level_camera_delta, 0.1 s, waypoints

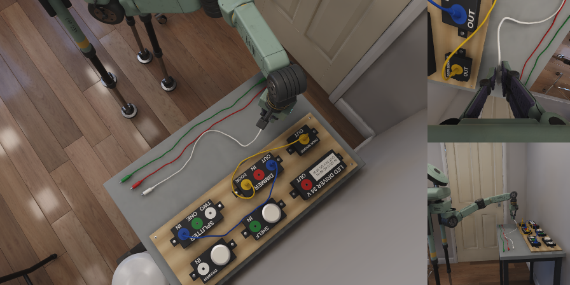R 168 890 325, 2 100 5, -82 -1 58, 11. Base. Camera 1011, 0 96 26, 100 0 0

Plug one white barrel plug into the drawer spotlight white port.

R458469418488474505489 B500500500
